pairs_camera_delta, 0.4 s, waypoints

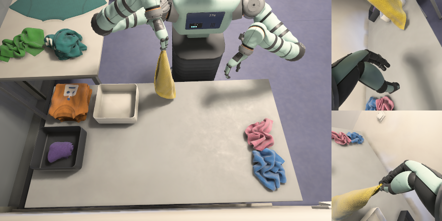R -9 -249 803, 4 46 89, 31 84 -45, 0, tips 12 35 105, 19 42 105, 5 38 104. L 329 -185 995, 21 55 81, 85 -52 14, 43, tips 13 -12 104, 18 -67 105, 4 -68 105. Base. Camera 1797, -3 -42 -91

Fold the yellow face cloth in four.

R: position x=-26 y=-32 z=+17 rotation rx=-1.0 ry=-0.9 rz=-2.7 thumb thumb_x=+3 thumb_y=+20 thumb_z=-9 index index_x=-3 index_y=-15 index_z=-7 middle middle_x=+0 middle_y=-4 middle_z=-2 | L: position x=+23 y=-3 z=-2 rotation rx=+4.9 ry=-2.9 rz=-3.4 grip=-1 thumb thumb_x=+0 thumb_y=+0 thumb_z=+0 index index_x=+0 index_y=+1 index_z=+0 middle middle_x=+0 middle_y=+2 middle_z=+0 | base forward=+0 left=+0 turn_left=+0.0
